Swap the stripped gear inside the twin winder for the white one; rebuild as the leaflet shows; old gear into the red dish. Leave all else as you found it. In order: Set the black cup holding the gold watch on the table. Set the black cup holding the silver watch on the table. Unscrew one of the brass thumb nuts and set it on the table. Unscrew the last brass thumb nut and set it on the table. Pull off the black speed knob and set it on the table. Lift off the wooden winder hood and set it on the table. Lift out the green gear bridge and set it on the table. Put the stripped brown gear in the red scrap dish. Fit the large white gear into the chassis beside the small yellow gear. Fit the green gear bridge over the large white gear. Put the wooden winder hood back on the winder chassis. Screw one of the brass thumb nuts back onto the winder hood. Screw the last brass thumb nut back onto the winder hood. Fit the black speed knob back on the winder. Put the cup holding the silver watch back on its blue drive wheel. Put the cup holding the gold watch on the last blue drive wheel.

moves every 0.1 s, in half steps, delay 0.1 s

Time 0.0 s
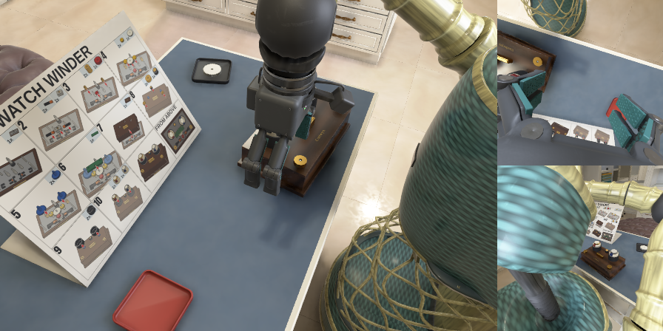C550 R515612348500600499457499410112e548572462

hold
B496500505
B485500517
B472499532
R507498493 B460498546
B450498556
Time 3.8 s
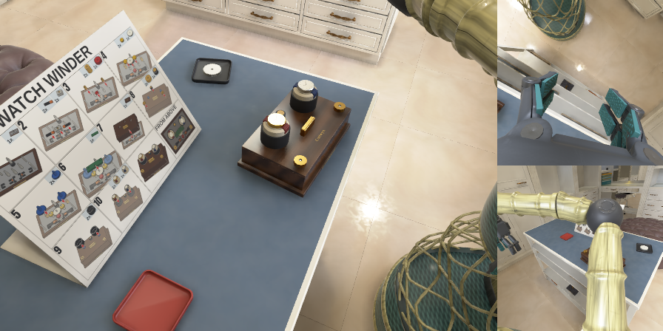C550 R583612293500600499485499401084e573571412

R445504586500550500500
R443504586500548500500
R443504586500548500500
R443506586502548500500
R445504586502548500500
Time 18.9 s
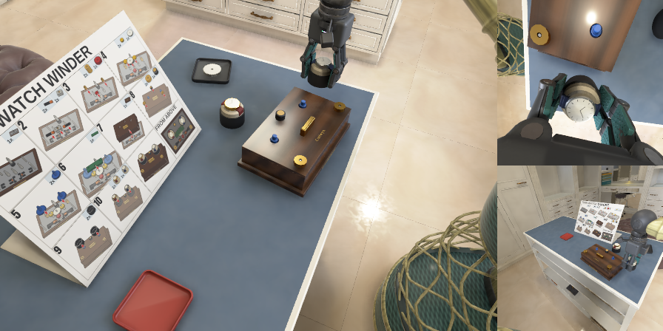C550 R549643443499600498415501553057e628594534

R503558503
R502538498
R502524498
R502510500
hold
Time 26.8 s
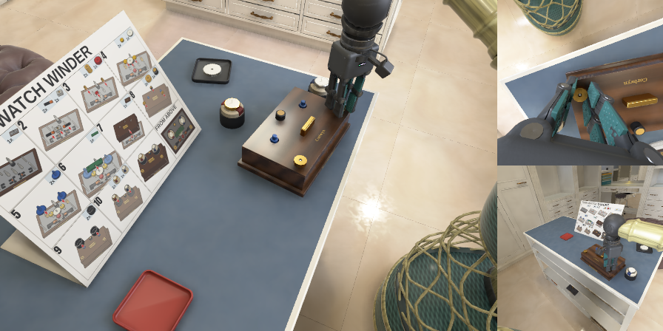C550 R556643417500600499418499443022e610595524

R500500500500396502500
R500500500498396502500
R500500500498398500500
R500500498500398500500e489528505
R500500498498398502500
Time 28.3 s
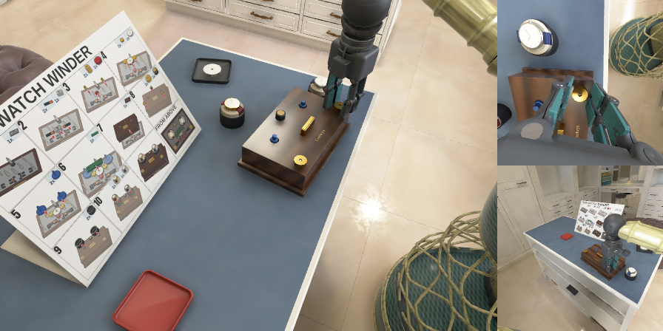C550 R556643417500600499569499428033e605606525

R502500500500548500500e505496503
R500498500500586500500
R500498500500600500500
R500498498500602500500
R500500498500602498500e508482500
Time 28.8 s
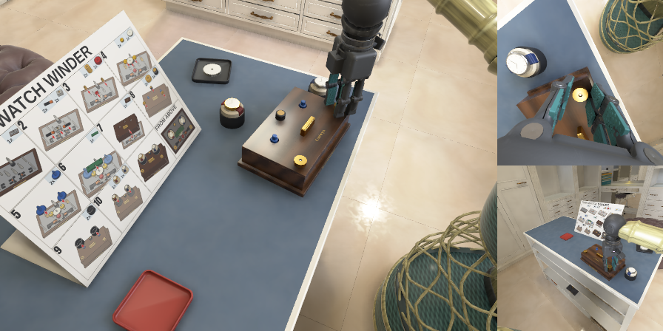C550 R556643417500600499522499403033e607603525

R500500500500602498500
R500500500500604500500
R502498500500602500500
R502498500500600500500e510480498
R500498500500602500500
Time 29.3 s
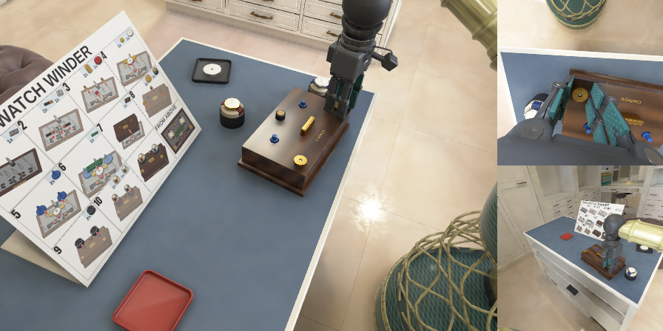C550 R556643417500600498431499428033e610596525

R500500500500602498500
R502498498500602498500
R500498498500602500500e511478495
R500500500500602500500
R500500500500602500500
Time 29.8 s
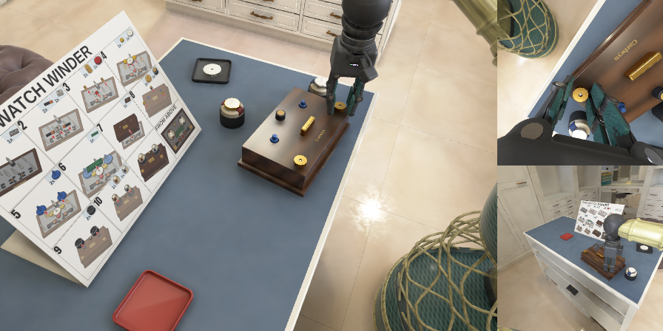C550 R556643417500600498402500517033e613590523

R500498498500602500500
R502498498500602500500e511476494
R500498500500602500500
R500500500500602498500
R500500500500602498500
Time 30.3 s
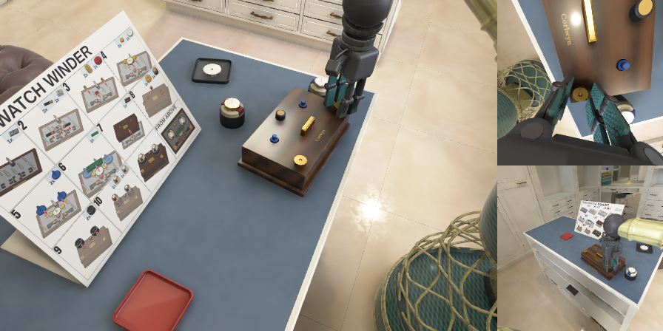C550 R556643417499600498460501592033e617582522

R500498498500600500500e514470491
R500498500500602500500
R502500500500606500500
R502498500500606500500e515466484
R500498498500606500500
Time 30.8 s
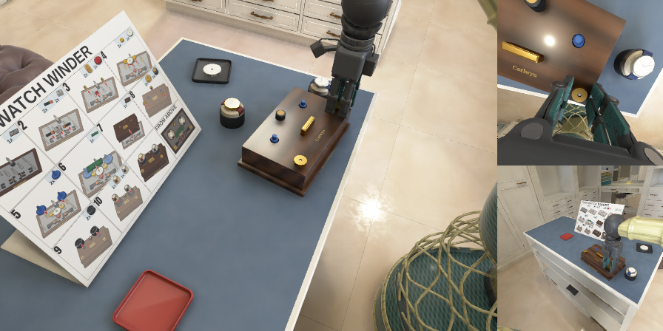C550 R556643417500600498555502583033e621573518

R500500500500606498500
R500498500500608498500
R500498498500606500476e519458475
R502498498500570500500
R500500500500526500500
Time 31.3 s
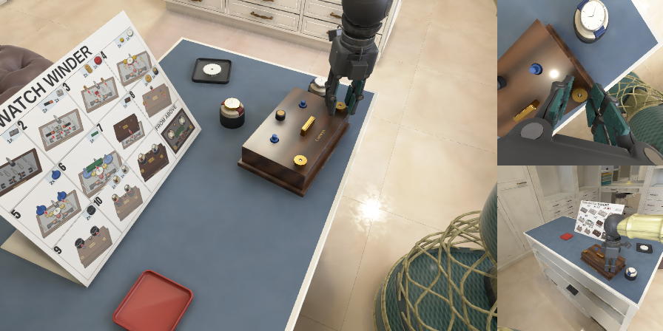C550 R556643417499600498600500496031e626562513

hold
R500500502502496500500
R500500500502462500500
R500500500500420500500
R500500500500398500500e479546525
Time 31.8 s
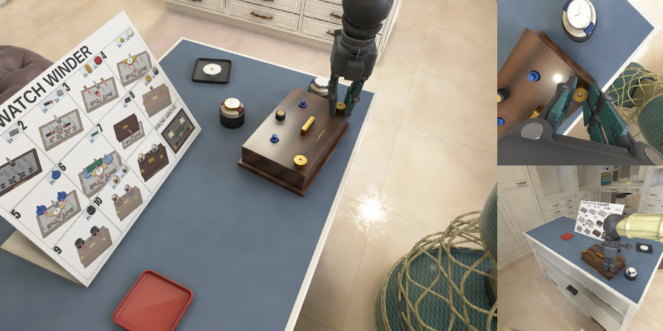C550 R556643417499600499600500496022e626562512

R500500500500392500500
R500500500500392502500
R500500500500394502500
R500500500500396500500e482542520
R500500500500394500500
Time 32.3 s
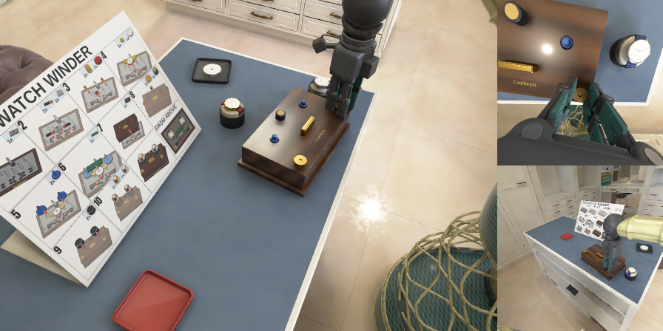C550 R556643417500600499557501582022e621572518

R500500500500394500500
R502500500498394500500
R502500500498394500500e487536513
R502500500500394502500
R502500500500398502500
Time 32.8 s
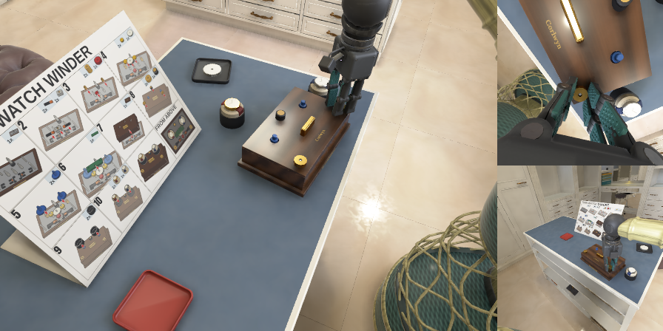C550 R556643417500600498460501592022e617582522

R500500500500400500500e486534509
R500500500500398500500
R500500500500398500500
R502500500500398502500
R502500500500400502500e489528506
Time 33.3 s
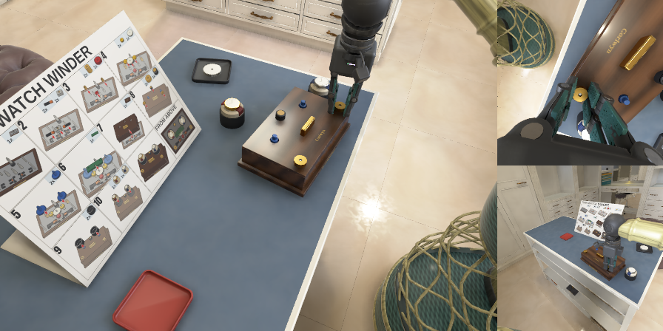C550 R556642417500600498402500517022e613590523

R502500500500400502500
R500500500500398500500
R500500500500398500500
R502500500500398500500e489528506
R502500500500400502500
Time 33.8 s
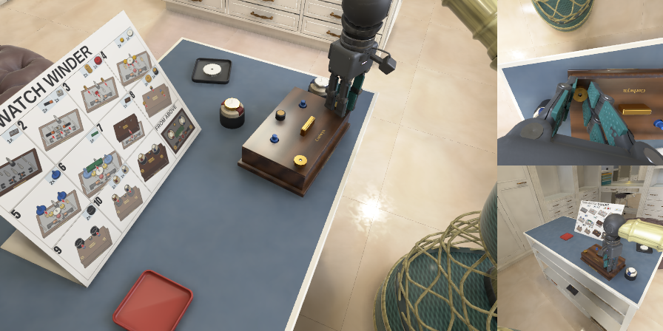C550 R556642417500600499430499428022e610597524

R502500500498400502500
R500500500500398500500
R500500500500398500500e488526501
R500500498500400500500
R502500500500398502500
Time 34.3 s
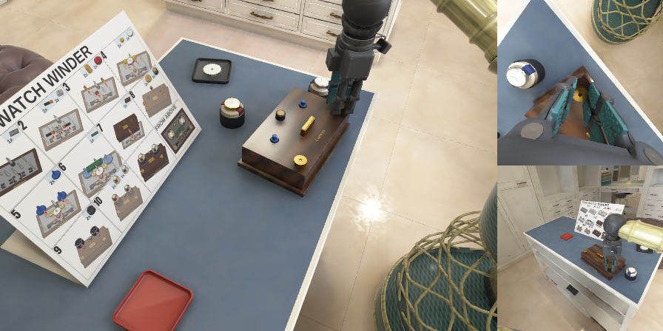C550 R556642417500600498520498402022e607603525

R502500500500398502500
R502500500500418500500e490524500
R502500500500460500500
R502500498500490500500
hold
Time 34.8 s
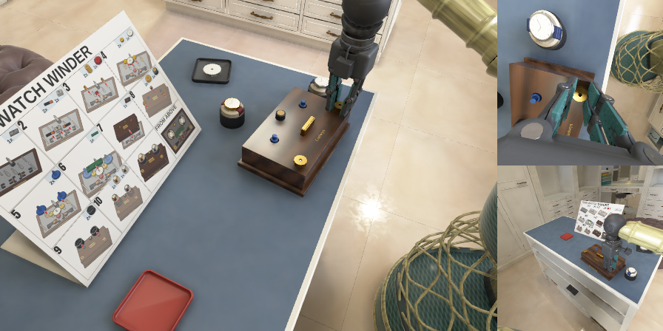C550 R556642417500600498582499443022e605609525

R502500498500500500500
R502500500500500500511
hold
hold
hold
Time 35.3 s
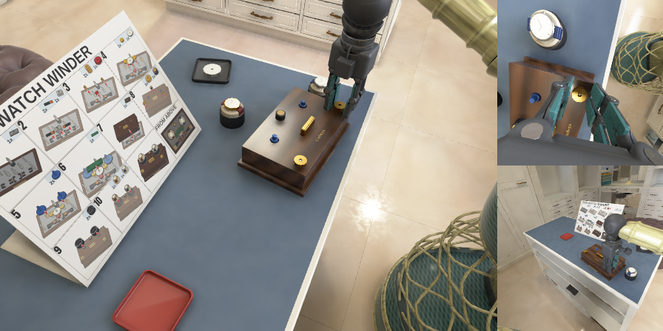C550 R556642417500600498582499443033e605609525

R500500498500520500500
R500498498500560500500
R500498498500590500500
R500498498500600500500
R500498500500602498500e508480498
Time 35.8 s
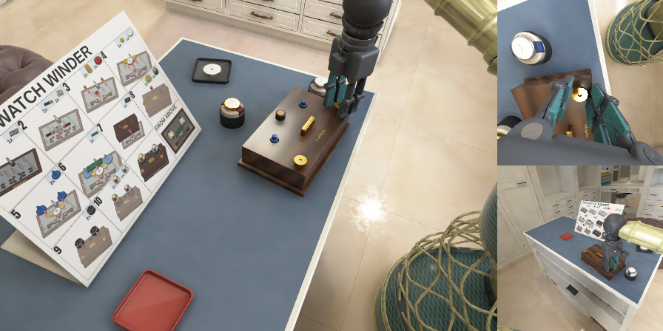C550 R556642417499600498545499411033e606606525

R500498500500602498500
R500500500500600500500
R502500498500600500500
R502500500500600498500e510482498
R500498500500600498500
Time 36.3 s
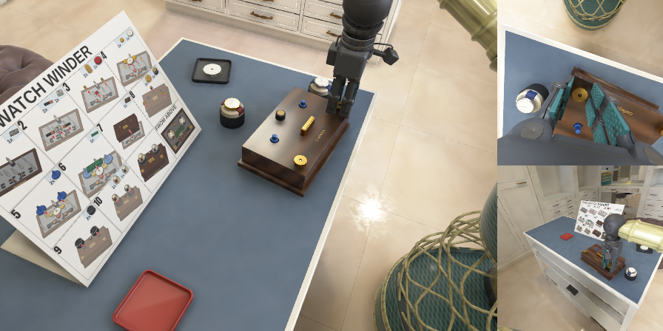C550 R556642417500600498451498413033e609599525

R498498500500602500500
R500498498500602500500e510478498
R502500498500600500500
R500500500500602498500
R500498500500602498500
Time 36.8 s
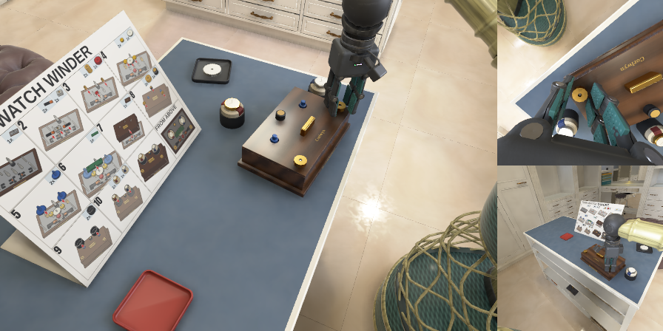C550 R556643417500600498400500491033e612593524

R500498500500600500500e512478497
R502500500500600500500
R502500500500602500500
R502500498500602500500
R500498498500602500500e510474492
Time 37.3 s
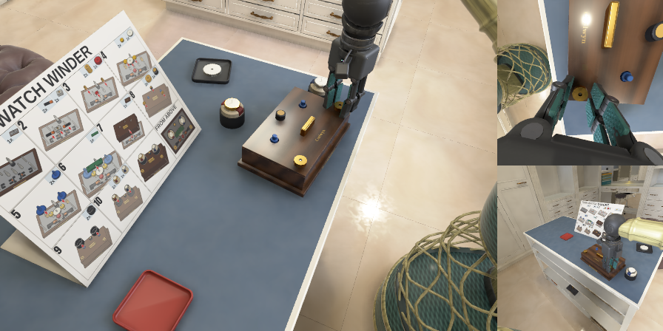C550 R556642417500600498437501578033e615585523

R500498500500604498500
R500500500500606498500
R500498498500604500500
R500498500500604500500e516468488
R500498500500606500500
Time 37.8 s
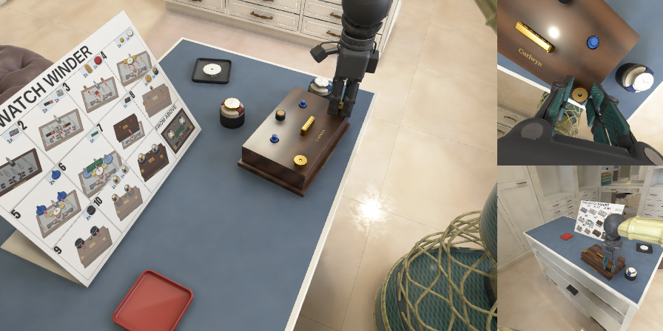C550 R556642417500600498532502595033e619576520

R500500500500606498500
R502498498500606500500e517466484
R502498498500606500500
R500500500500606498500
R500498500500598498476
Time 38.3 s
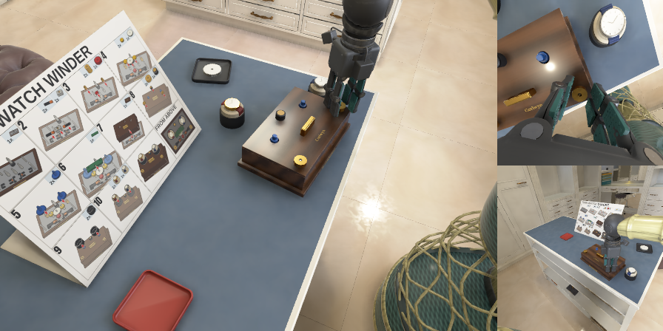C550 R556643417499600498597501522033e624567516

R500498500502560500500
hold
R500500500500502500500
R500500500500492500500
R500500500500454500500e487526515
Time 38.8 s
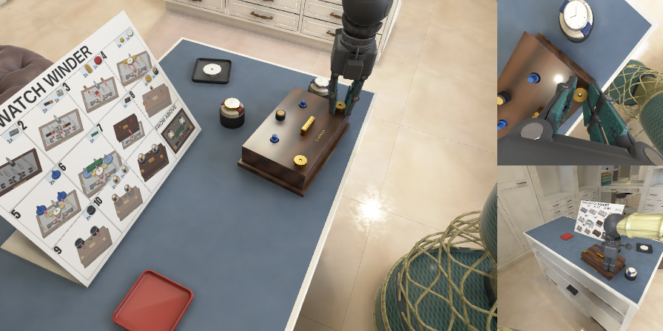C550 R556642417500600498599500486022e627560512

R500500500500414500500
R500500500500396500500
R502500500500392502500
R502500500500392502500e480546523
R502500500500394500500
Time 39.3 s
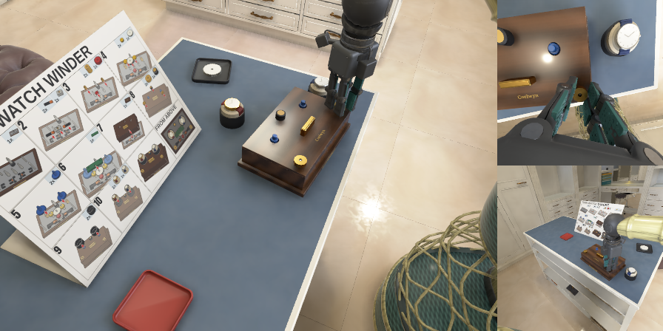C550 R556642417500600499576501565022e623569516

R502500500498394500500
R502500500498392500500
R502500500500392500500e483540514
R502500500500394500500
R502500500500394500500
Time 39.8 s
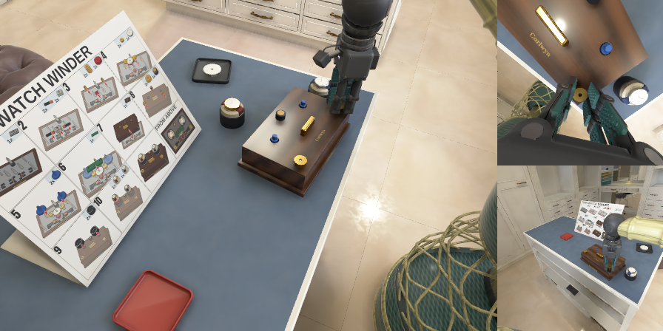C550 R556642417500600499485501599022e618579521

R502500500500394500500
R502500500498396500500
R502500500498398502500e488534511
R502500500500400502500
R500500500500398500500
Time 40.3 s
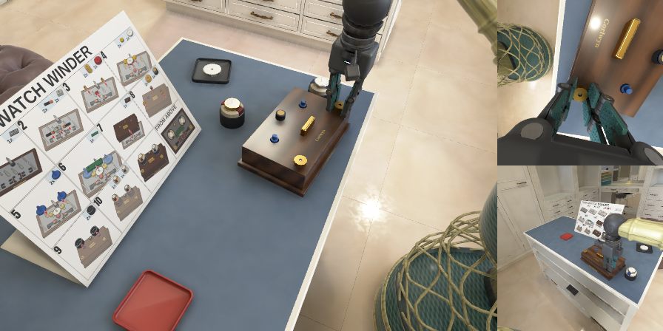C550 R556642417499600498409500542022e614588523

R500500500500398500500e487528505
R500500500500400502500
R500500500500398502500
R500500500500398502500e489528506
R500500500500398502500
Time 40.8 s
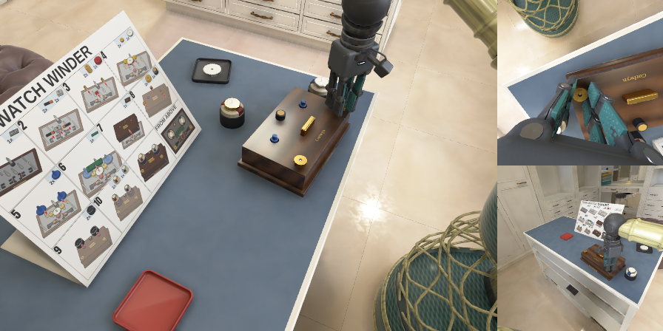C550 R556642417500600498415499448022e611594524

R500500500500398502500
R500500500500400502500e491526504
R500500500498400502500
R500500498498400502500
R500500498500400502500
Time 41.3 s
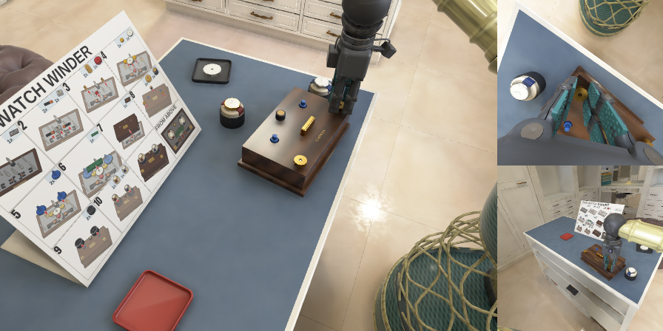C550 R556642417500600498495498400022e608601525

R500500498500398502500e488526501
R500500498500398502500
R500500498500398502500
R500500498500426500500
R500500498500468500500
